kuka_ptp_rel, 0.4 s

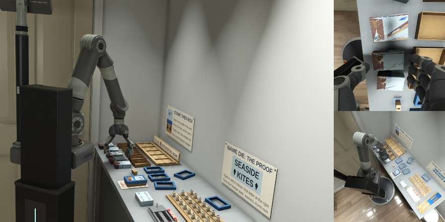R joints 18 15 5 136 -13 33 34, 418 -89 62, 1 -2 -100, 63 -78 3, 97, tips 0 -61 176, 30 59 178, 0 59 178, -30 59 178. Torso joints 773. Base. Camera -1189 -888 658, 94 30 -18, 32 -94 7

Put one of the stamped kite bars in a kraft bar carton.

PTP_REL {A1 0.28, A2 0.44, A3 0.97, A4 -0.37, A5 -0.12, A6 0.11, A7 -3.26}
GRIP(97.8)
